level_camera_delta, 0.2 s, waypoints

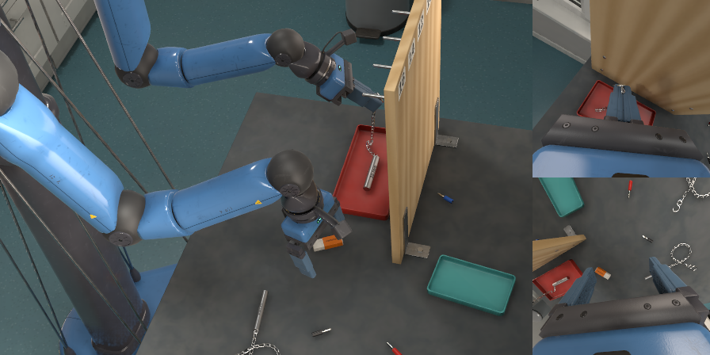R -75 1294 921, 15 99 2, -57 11 -81, 94. L 44 1305 1284, 74 67 -12, -1 -16 -99, 4. Camera 1476, -10 76 64, 99 14 0

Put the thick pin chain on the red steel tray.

R500500500 L497548503500499502496
